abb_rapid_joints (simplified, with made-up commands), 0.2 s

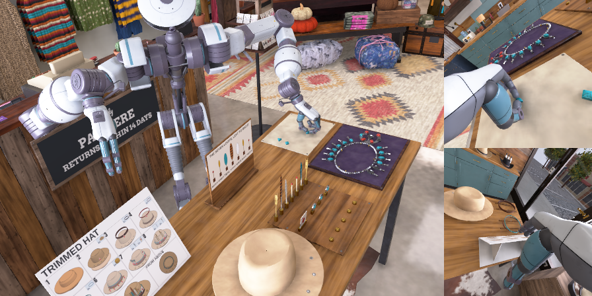R joints 96 59 -46 110 -115 94 -140, 720 -325 388, 0 0 -100, 100 0 0, 119, tips 21 -14 152, 30 130 154, 6 130 155. L joints 111 122 -126 138 19 -56 87, 308 580 3, 0 1 -100, -73 -68 -1, 0, tips 24 -43 133, 27 -71 135, 9 -54 92. Torso joints 479. Base. Camera 1797 -195 1067, -81 17 -56, 27 96 -10
T_ROB_R: MoveAbsJ [95.8,58.6,-45.6,110.3,-115.3,93.8,-139.8], v10, fine, tool0;
T_ROB_R: g_MoveTo 119.0;
T_ROB_R: Set_thumb [21.3,-13.6,151.9];
T_ROB_R: Set_index [29.9,129.6,153.6];
T_ROB_R: Set_middle [5.7,130.3,154.5];
T_ROB_L: MoveAbsJ [111.0,121.6,-126.0,137.7,18.5,-55.8,87.3], v10, fine, tool0;
T_ROB_L: g_MoveTo 0.0;
T_ROB_L: Set_thumb [23.8,-43.5,133.1];
T_ROB_L: Set_index [27.0,-71.1,135.4];
T_ROB_L: Set_middle [8.8,-54.4,91.9];
Set_torso [479.4];
Set_base [0.0,0.0,0.0];

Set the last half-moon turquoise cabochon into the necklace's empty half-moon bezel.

T_ROB_R: Set_thumb [21.2,-13.5,151.9];
T_ROB_L: MoveAbsJ [111.0,121.7,-125.9,137.8,18.6,-55.8,87.2], v10, fine, tool0;
T_ROB_L: Set_thumb [24.8,-45.6,132.0];
T_ROB_L: Set_index [28.0,-68.2,134.6];
T_ROB_L: Set_middle [8.8,-53.8,88.1];
